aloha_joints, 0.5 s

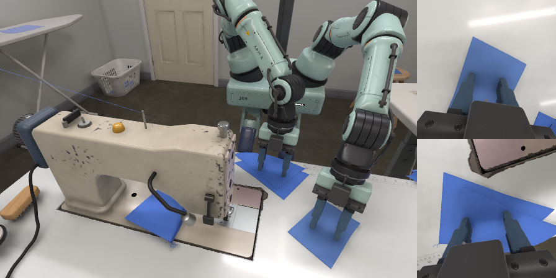R joints -21 51 8 89 -47 45 65, 423 35 17, 14 -2 -99, -13 -99 0, 54. L joints -1 55 -1 61 -17 38 -13, 587 161 18, 33 -12 -94, -34 -94 0, 39. Torso joints 291. Camera 971 21 492, -78 -24 -58, -28 96 -2
[-0.022, 0.959, -0.020, 1.068, -0.303, 0.661, -0.228, 0.41, -0.364, 0.892, 0.131, 1.545, -0.828, 0.781, 1.143, 0.58, 0.291]

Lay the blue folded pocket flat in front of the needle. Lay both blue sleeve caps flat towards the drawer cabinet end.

[-0.183, 0.894, -0.176, 1.267, -0.311, 0.619, 0.087, 0.41, -0.059, 0.685, 0.192, 1.804, -0.874, 0.638, 0.643, 0.58, 0.291]
